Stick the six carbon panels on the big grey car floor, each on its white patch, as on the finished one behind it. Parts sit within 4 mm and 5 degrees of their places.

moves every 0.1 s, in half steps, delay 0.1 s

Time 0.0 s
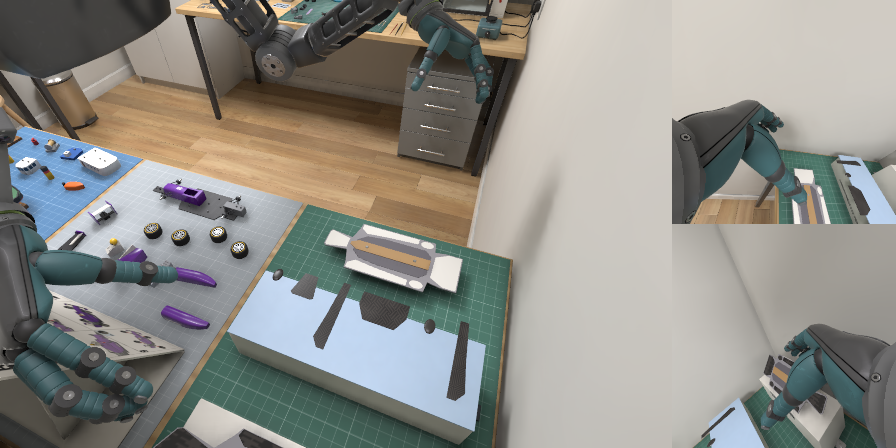C548 R457573285580560505514489402096t515488623i521606624m504606625r487607622e345597338 L547579400483564425402493516096t515512623i521394624m504394625r487393622e463594477

hold
R500494500 L500494500
R500482500e500482500 L500482500e500482500
R500464500e500464500 L500464500e500464500
R500452500e501456497 L500452500e502454499
R500450500e504458495 L500450500e504456499
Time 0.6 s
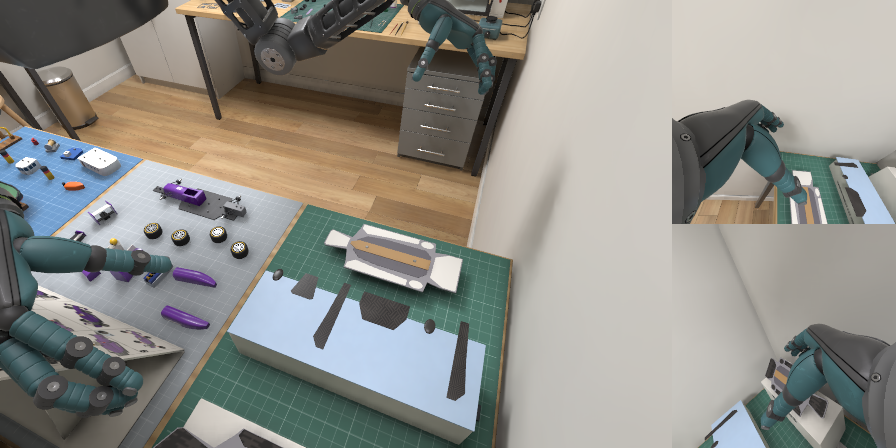C548 R457567285580560505514489402096t515488623i521606624m504606625r487607622e346594337 L547574400483564425402493516096t515512623i521394624m504394625r487393622e463590477

R500454500e502458496 L500454500e503458501
R500460500e500460500 L500460500e500460500
R500466500e498460504 L500468500e497462499
R500480500e494466509 L500480500e493470500
R500494500
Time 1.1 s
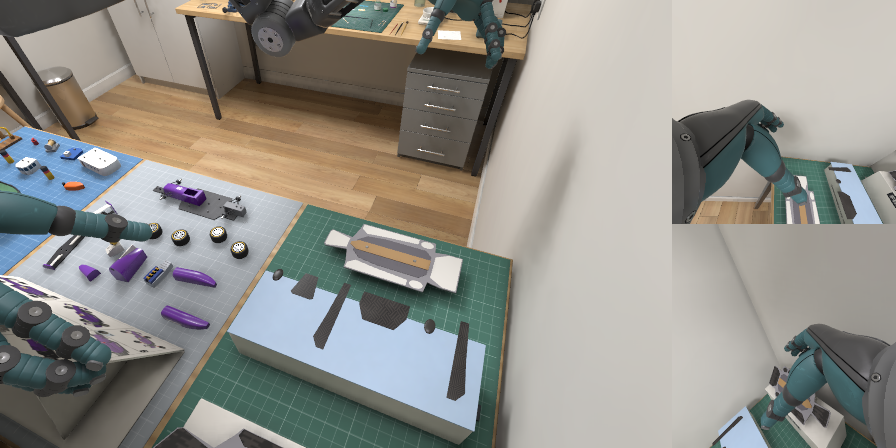C548 R457556285580560505514489402096t515488623i521606624m504606625r487607622e346582337 L547563400483564425402493516096t515512623i521394624m504394625r487393622e463579477

hold
hold
hold
hold
Lm500502500
Li498500500m500519499r500511501
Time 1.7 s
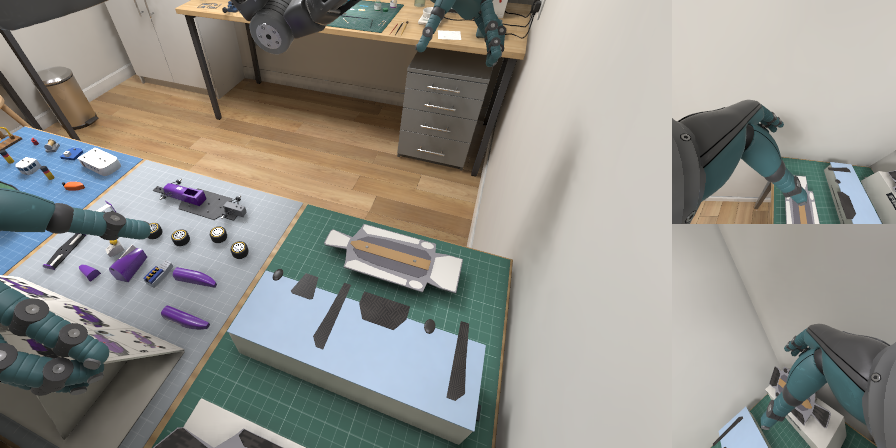C548 R457556285580560505514489402096t515488623i521606624m504606625r487607622e345580338 L547563400483564425402493516096t515512623i521394624m504394625r487393622e463577477

Li496500500m500544485r500542494
Li495500500m502556462r502564467
Lm502542456r503552448
Li498500500m502519468r503525455
Lr501504475
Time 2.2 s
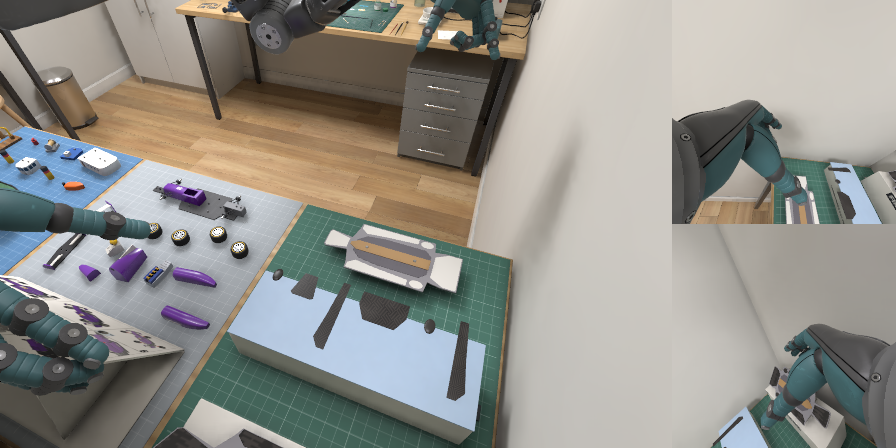C548 R457556285580560505514489402096t515488623i521606624m504606625r487607622e345580338 L547563400483564425402493516072t515512623i516396624m506455586r490460582e463577477

Lm500501493
Lm500500495r500499496
Rt507504501i500503499m500501500
Rt537527501i501509496m500509499r500504499
Rt558557487i503525486m500522495r499513495
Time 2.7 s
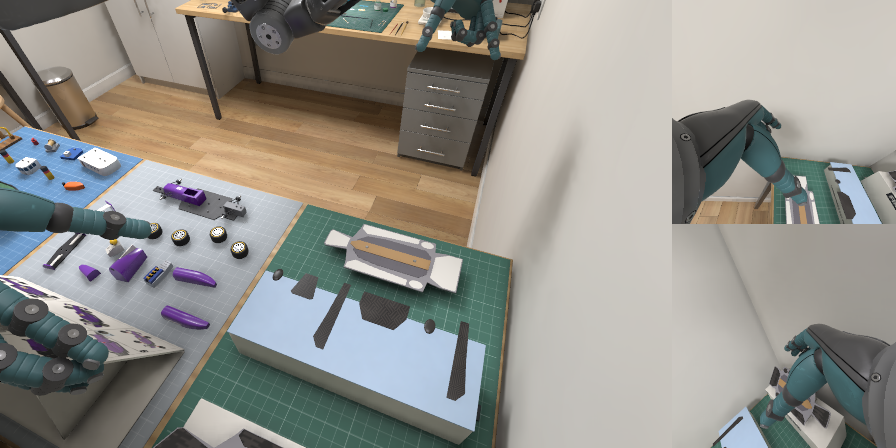C548 R457556285580560505514489402096t519490624i521607624m504607625r487607622e345580338 L547563400483564425402493516072t515512623i516395624m506456574r490459566e463577477

Rt551582467i505531479m500539482r496528485
Rt512589453i505530475m500536479r495531480
Rt487563463i503515485
Rt479533481i501504496m501508493r499509492
Rt487510496i501502498m501499501
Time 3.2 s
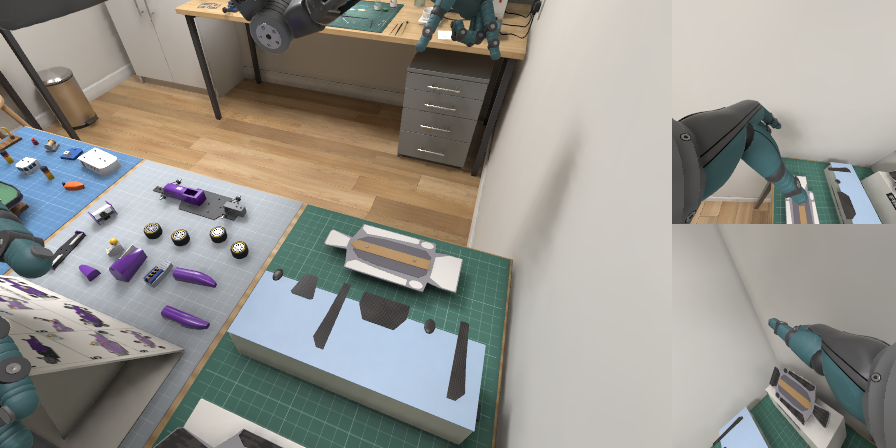C548 R457556285580560505514489402034t567596578i526640601m504651604r483641602e345580338 L547563400483564425402493516072t515512623i516395624m506456574r490459566e463577477

Rt493499505i501493506m500468519r501487510
Rt491490513i502481515m500414514r503444521
Rt484483516i502472519m501394471r506404494
Rt478482512i502480513m501423444r506411454
Rt482487507i500487507m501471450r504452439
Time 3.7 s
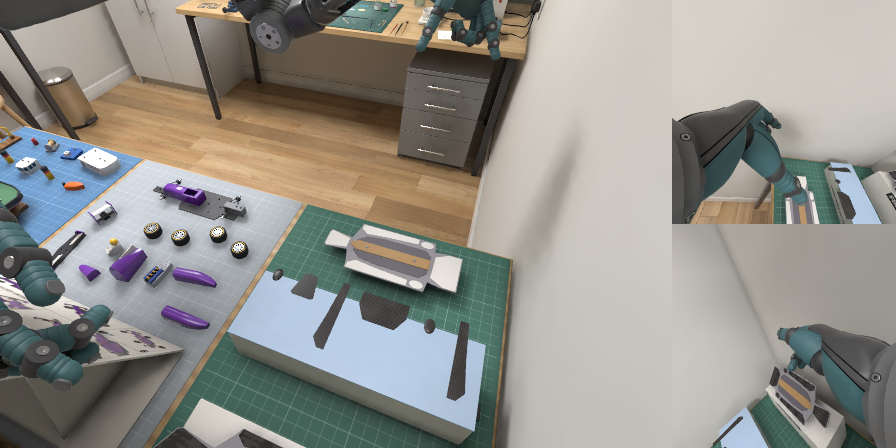C548 R457556285580560505514489402000t547589591i529619617m505550603r487563614e345580338 L547563400483564425402493516072t515512623i516395624m506456574r490459566e463577477

Rt490493501i500494502
Rt497497501m500500493
Rt500498500i500499500m500501495r500501496 Lt500499500i500501500
R508500497t500498500 L485508496503500498500t500488501i499511501
R519500492 L462522490508502497500t500488501
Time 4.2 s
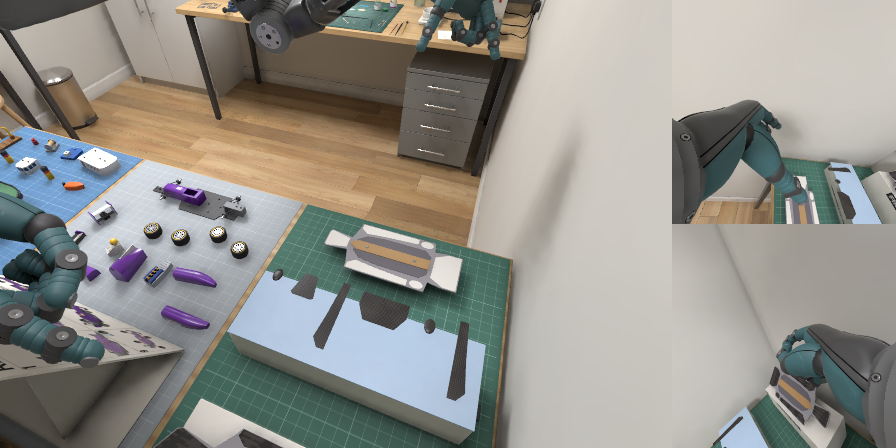C548 R457556285580560505514489402000t533579595i529610621m505540565r490538559e345580338 L547563400484564425401493516070t515511623i516396624m506456574r490459566e463577477

R524500489 L440534483512504497500t500486499i500515495
R525498487 L426542480515504494500t500489494i500514489
R519500492 L418546479517506493500t500487486i501515483
R509500496 L416546480517506493500t500489484i501511487
L416546480517506493500t501489488i501510493
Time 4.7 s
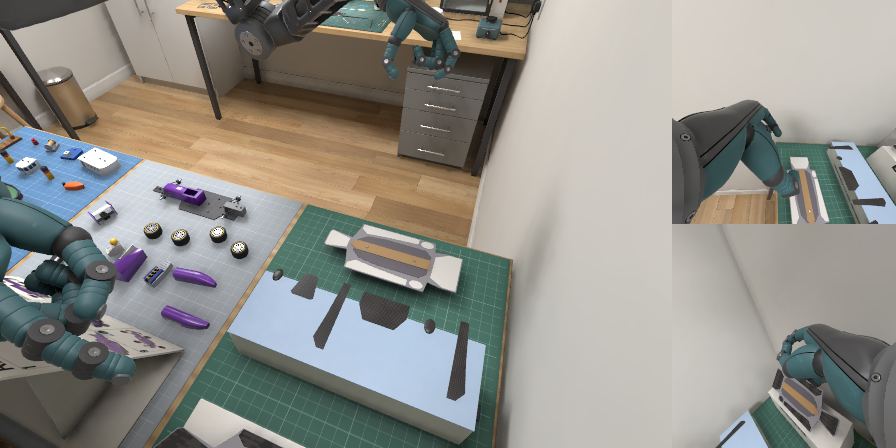C548 R463556283580560505515489402000t533578594i529610621m505540564r490538559e351581334 L529573395484574435402496519035t515489615i516421611m506456574r490459566e452582480

L415548478517504493500t501488494i501509499
L415548478517504493500t500497498i500501499r500500499
L418546479517506493500t500497499i500503500r500501500
L418546479519506492500i500502500
L418546479519506492500t501498500
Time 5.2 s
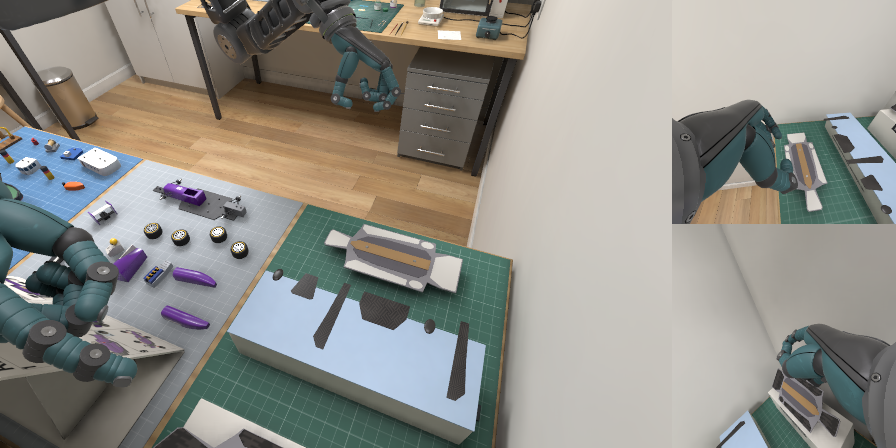C548 R463556283580560505514489402000t533578594i529610621m505540564r490538559e351581334 L506586390487585449403499523021t516479606i517429607m506456574r490460566e439586484

L415548478518506495500t501496500
L417548477518504495500t500498500i500502500r500500499
L417546477517504493500t500496499i501504498m500500497r500499498
L418546479517506493500t500501500i500502500m501500500r500499500
L416546480517506493500t501500500i500499500m500500501r500500501e484500509
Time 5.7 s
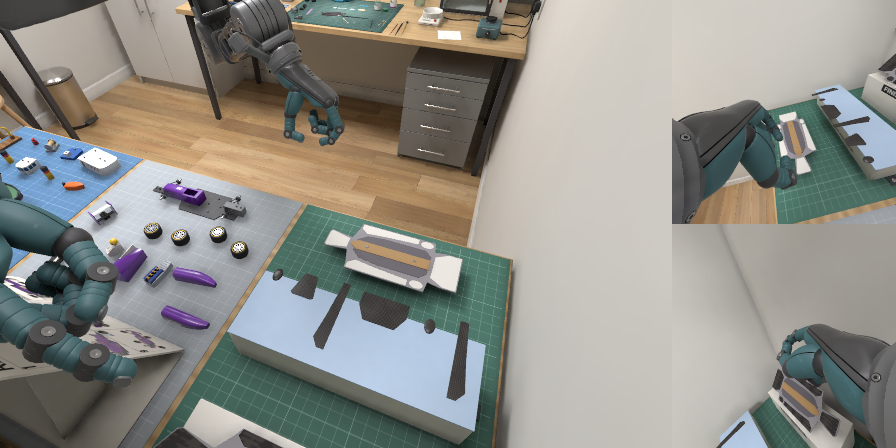C548 R463556282580560505514489402000t533578594i529610621m505540564r490538559e351581334 L484599384491593464404501527015t517475606i517433607m506456573r490460565e427587485

L415548478517506493500t500500501e498498508
L418548479517504493500e488500496
L417548477517504493500e493502490
L415548478517506493500e500502486
L418548479517506493500e490502478
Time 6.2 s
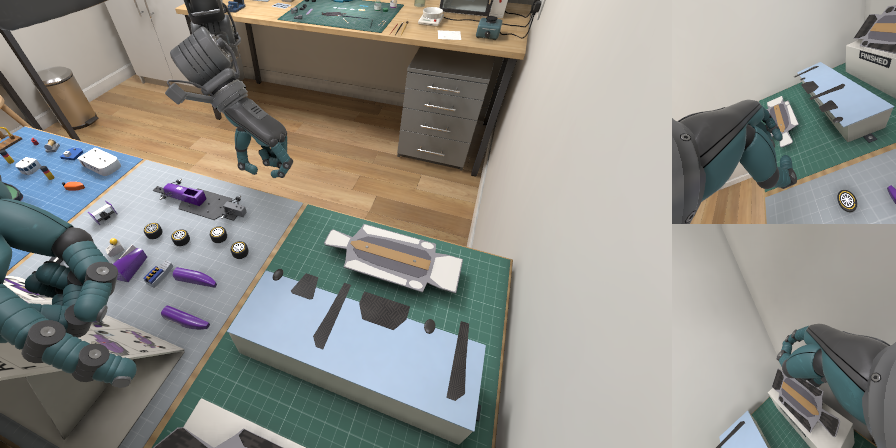C548 R463556282580560505514489402000t533578594i529610621m505540564r490538559e351581334 L461612379497598480405503532015t517474607i517432607m506457574r490460566e423587484

L417548477518504495500e474502469
L417548477518504495500
L423544480515506494500
L433538483514504495500
L456526489509502496500
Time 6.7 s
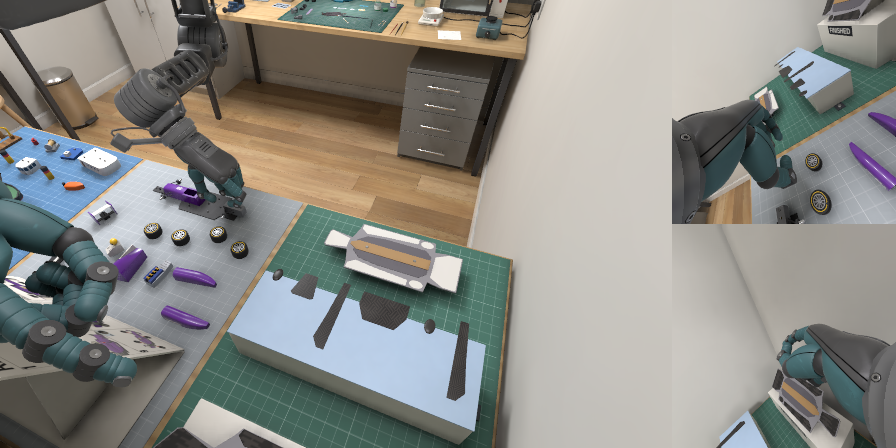C548 R463556283580560505514489402000t533578594i529610621m505540564r490538559e351581334 L439624374502600496407503537015t517474607i517432607m506457574r490460566e417588477

L482510495
hold
hold
L500500500
B504500500
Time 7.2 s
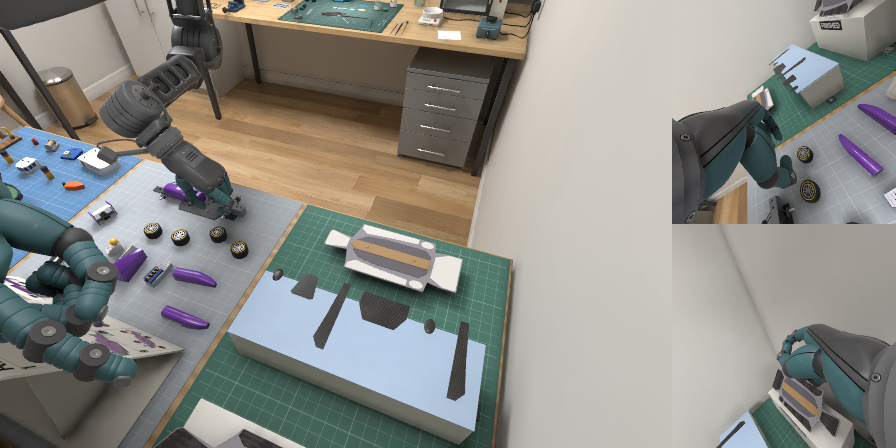C548 R463556282580560505514489402000t533578594i529610621m505540564r490538559e351581334 L436627373503600499407503538015t517474607i517432607m506457574r490460566e414588474

B515500500
B529500500
B543501501
B553501501
B559500501
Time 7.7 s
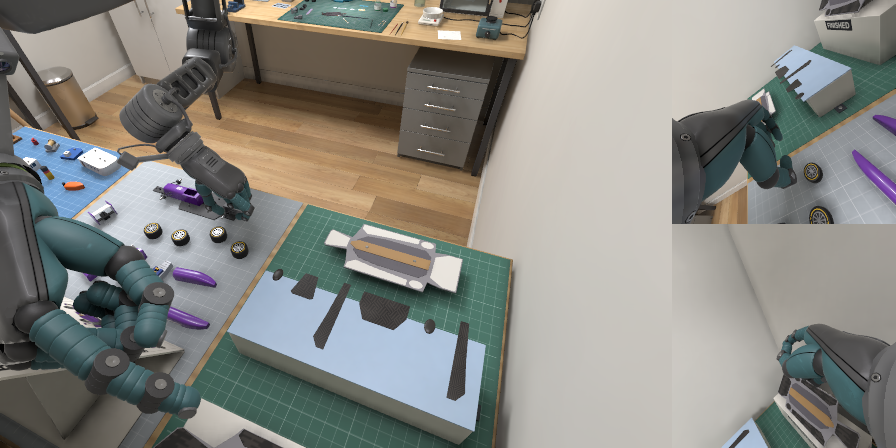C548 R476556278580560505515489402000t533578594i529610621m505540564r490538559e361581330 L448627368503600499407503537015t517474607i517432607m506457574r490460566e424588471

B560500501
B558501501
B552501501
B541500500
B528500500
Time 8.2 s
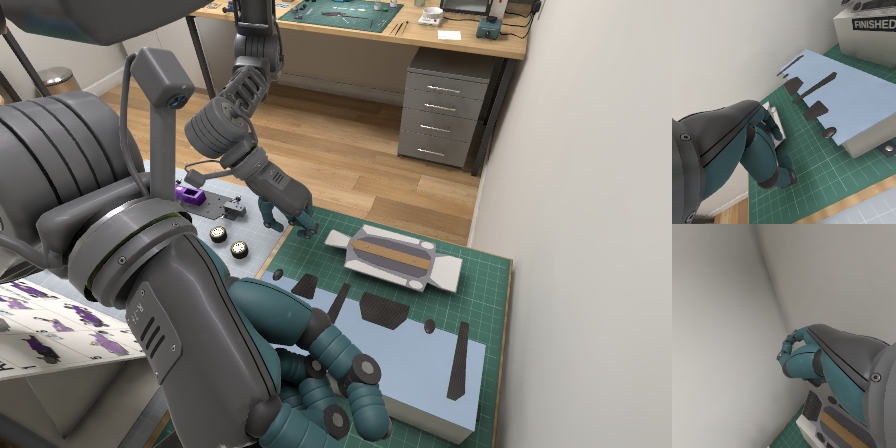C548 R505556266580560506515489402000t533578594i529610621m505540564r490538559e391581318 L477627357503600499407503537015t517474607i517432607m506457574r490460566e453588459

B514500500
hold
hold
hold
hold
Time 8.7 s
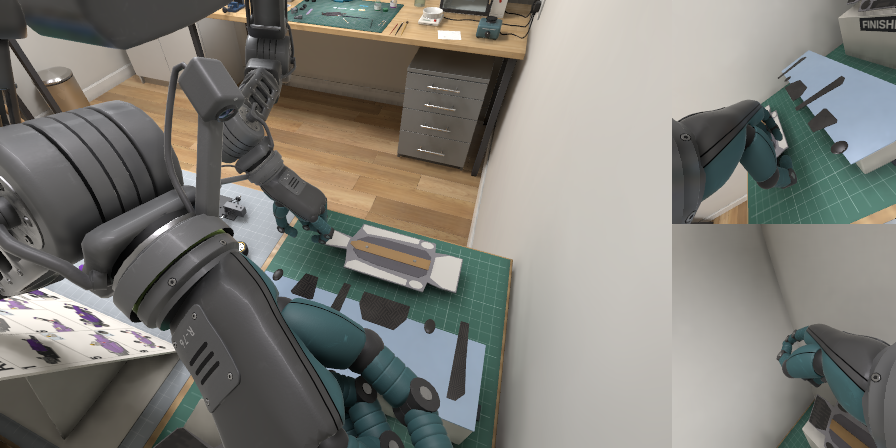C548 R509556264580560506515489402000t533578594i529610621m505540564r490538559e398581315 L482627355503600499407503537015t517474607i517432607m506457574r490460566e460588456

hold
hold
L481510484
L463520467500502500500
L452524455
L457526455500502500500e498498455
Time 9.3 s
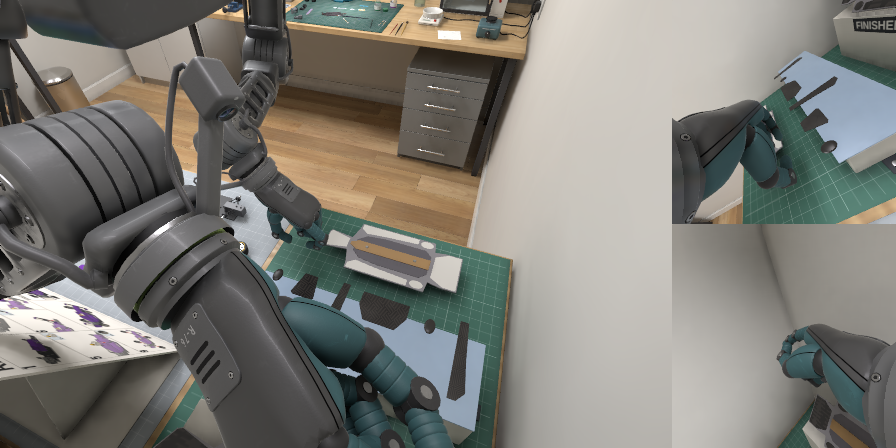C548 R509556264580560506515489402000t533578594i529610621m505540564r490538559e398581315 L478629351503600499407503538015t517474607i517432607m506457574r490460566e458588453

L467522459e521500456
L481518469e531500464
L490516482e526498477
L495514493e519500489
L499508498
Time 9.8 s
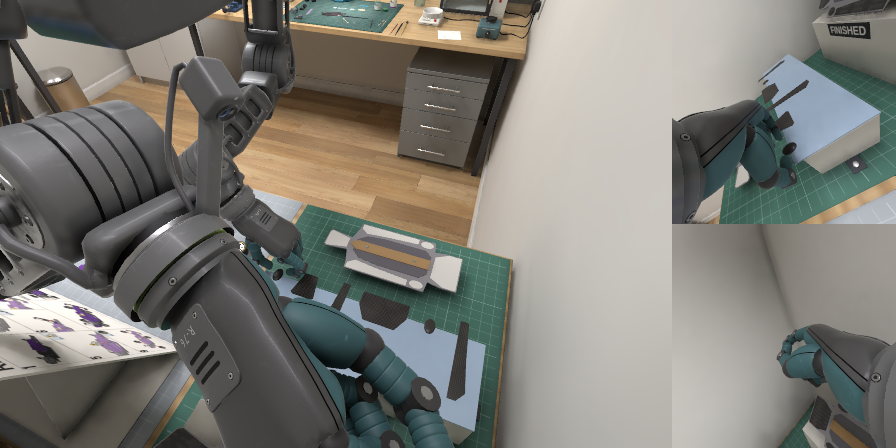C548 R510556264580560505515489402000t533578594i529610621m505540564r490538559e398581315 L471634342503600499408503538015t517474607i517432607m506457574r490460566e462587443

hold
hold
Lt501495500i500505500
Le512500499
hold
Li501505500
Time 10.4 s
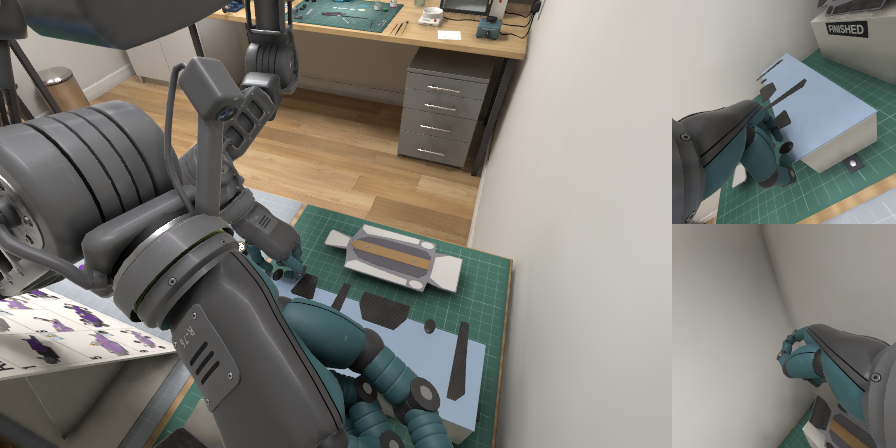C548 R509556264580560506515489402000t533578594i529610621m505540564r490538559e398581315 L470635342503600499408503539011t517471606i517435608m506457574r490460566e464587442

hold
L500502500t500503500i500505500
Lt500504500i500505500
hold
L498502501i500504501
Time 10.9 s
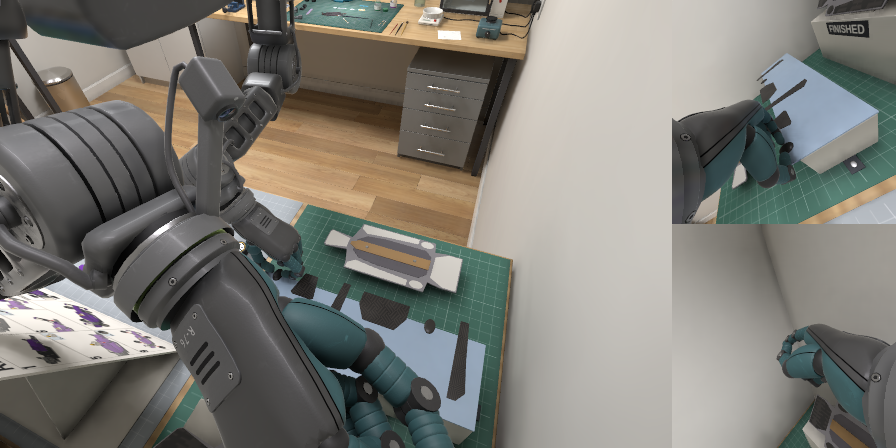C548 R510556264580560506515489402000t533578594i529610621m505540564r490538559e398581315 L470635342503600499408503538007t517471606i518441607m506457574r490460566e465587442

Lt500498500i500501500r500500499
Lt501496499i501503498m500500498r500500498
Lt501493498i501505497m500500497r500500497
Li501505497m500500497r500500497
Lt500495499i501506498m500500497r500500497
Li501507497m500500497r500500497
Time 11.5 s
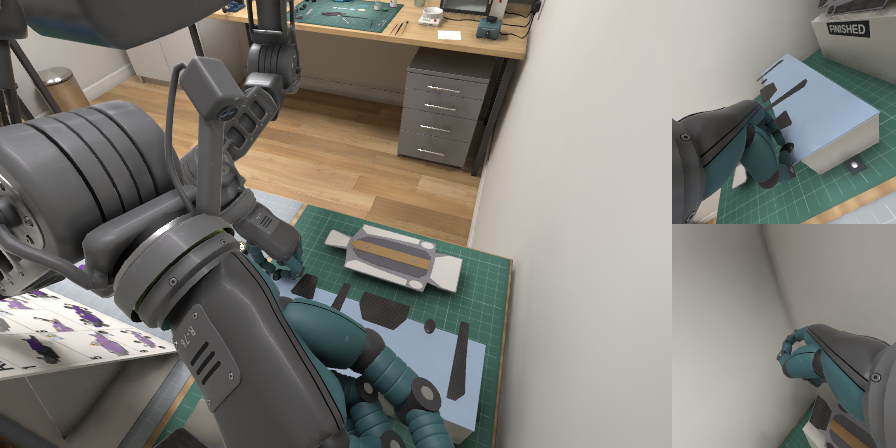C548 R510556264580560506515489402000t533578594i529610621m505540564r490538559e398581315 L471635342503600499408503538004t518468605i518442608m506457572r490460564e465587442

Lm500500497r500500497
Lm500500497r500500497
Lm500500497r500499497
hold
Lm500500497r500499498
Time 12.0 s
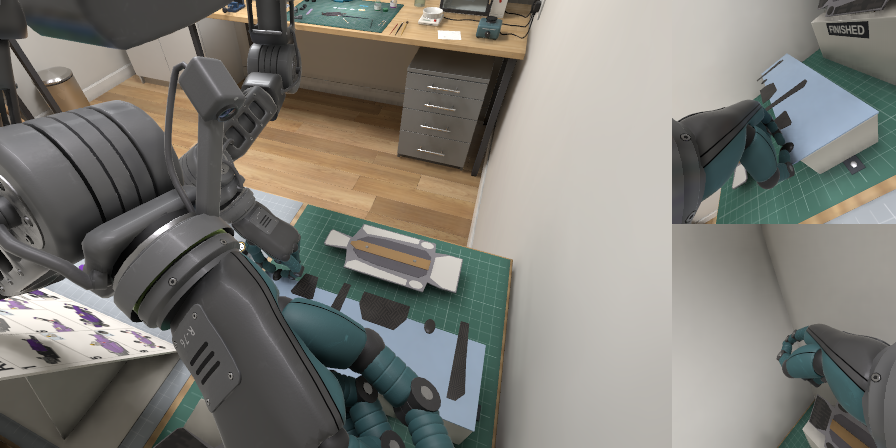C548 R510556264580560506515489402000t533578594i529610621m505540564r490538559e398581315 L470635342503600499408503539003t518467606i518441608m506456567r490460559e464587442

R500508510498498501500
R500524524498496504500
R500538539496496505500 Lm500499498r499499499
R501548550495494506500
R501554558493492507500
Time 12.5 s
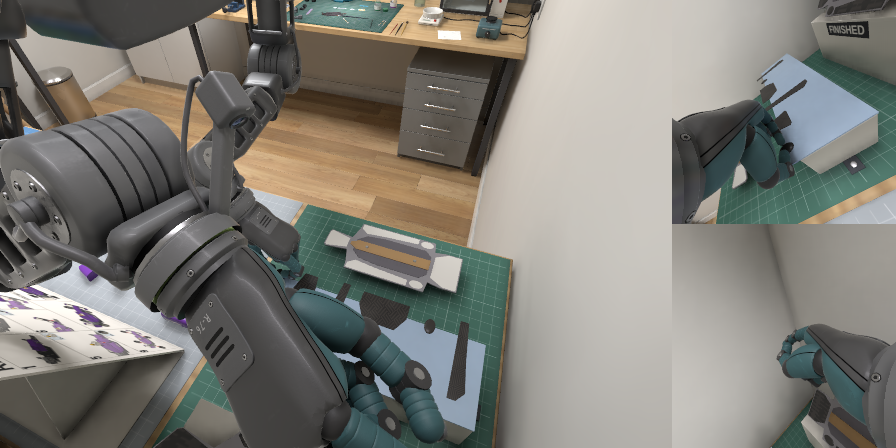C548 R509560269578562506517488402000t533578594i529610621m505540564r490538559e395581319 L470635342503600499408503539003t517467606i518441608m506456564r490458557e464587442

R499556559493492507500
R499556559493492507500 Le509500499
R501556558493490507500 L498500501
R501556558493490507500e472490534 L498496501
R499556559494492509500e473488528 L498490501t500496498i501508497r500499499
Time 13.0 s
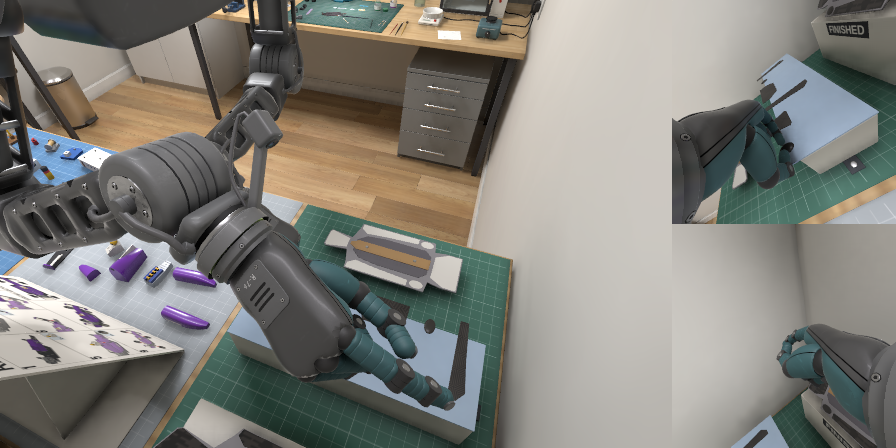C548 R509575285573568507526483405000t533578594i529610621m505540564r490538559e387581332 L470635342503600499408503539002t518466605i518443608m506455563r489458556e466587442

R501554558494492509500e471486510 L507484507500508500500t500496499
R501552555493492507500e476486507 L519480521500520500500t500498502i500501503m500501512r501502510
R500534536e486492507 L518488519500516500500t500498503
R500512514e496498505 L508496509t500497502
Re499500498 Lt500496500
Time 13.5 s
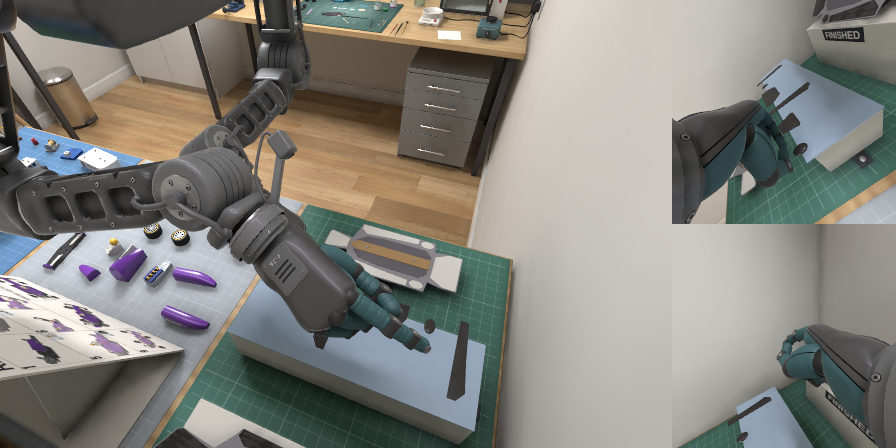C548 R509589299568573508533479408000t533578594i529610621m505540564r490538559e381578336 L473632345503600499412503547000t518462606i519449608m506457571r490460563e470588447

Lt500499499
Lt500498498i500503498m500500499r500500499
R500500500 L497502499500498500500t500500499i500500499
L495502496500496500500t500506501i499492500r499500500
L492504496500494500500t500511501i498486500m500500501r500500501
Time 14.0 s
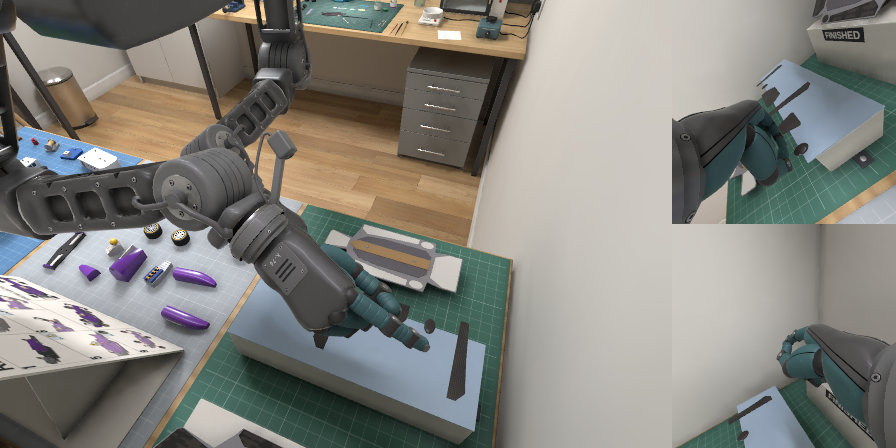C548 R509589299568573508533479408000t533578594i529610621m505540564r490538559e381578336 L473632345503600499411503546000t517461606i519449608m506457574r490460565e469588446

L494504495500494500500t500512501i498485500
L494504495500494500500t500509501i499489500
L494504495500494500500t500505500
L492504496500494500500t500502499
L492504496500494500500e504498488
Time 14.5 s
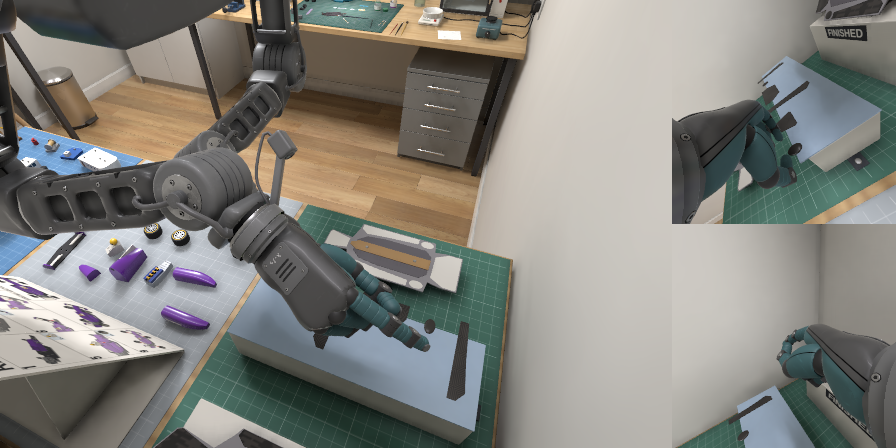C548 R509589299568573508533479408000t533578594i529610621m505540564r490538559e381578336 L471633343503600499409503541015t517474608i517432608m506457575r490460566e467588444

L494506495e514498485
L499510496e518498488
L499510498e517498493
L499510498e517500493
Le511500495
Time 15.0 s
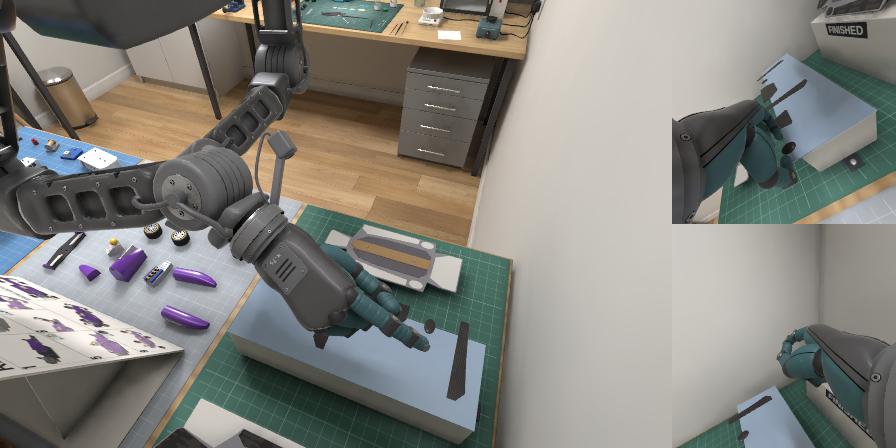C548 R509589299568573508533479408000t533578594i529610621m505540564r490538559e381578336 L470635342503600499408503539016t517475606i518431608m506457575r490460566e470587441

L500502500
Li499500500
hold
Lt500498500i500502500
L500502500t500495500i500505500
L500504500e512498497
Li500505500e515498494
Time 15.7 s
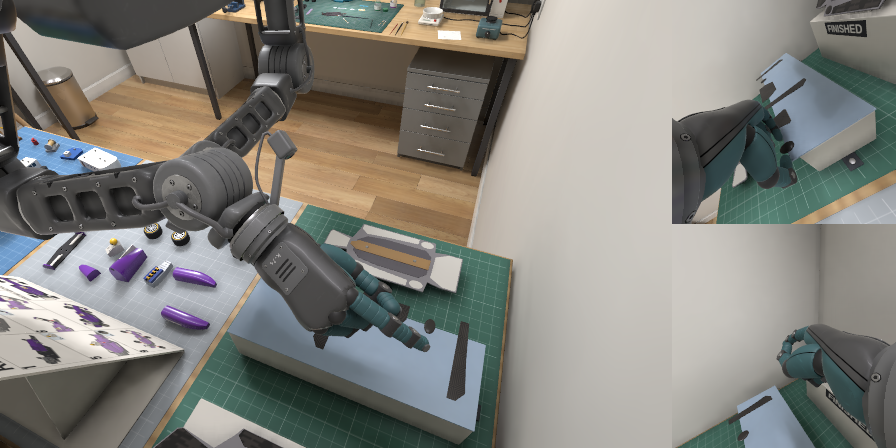C548 R509589299568573508533479408000t533578594i529610621m505540564r490538559e381578336 L470635342503600499408503539013t517473606i517433607m506457575r490460566e471587441

Li501504500
Li500504501
Lt500503501i500504501
Li500504501
Li500505500
